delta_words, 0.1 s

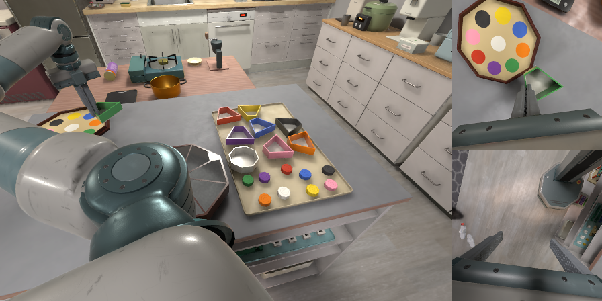R 526 242 -250, 0 100 0, -47 0 88, 128. L -472 422 633, 1 100 0, 70 -1 71, 2. Base. Head 62 44. Camera 537, 0 70 72, 100 0 0

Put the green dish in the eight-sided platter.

R right 0 L left 69 down 5 near 16 tipleft 1 open 1 B500500500
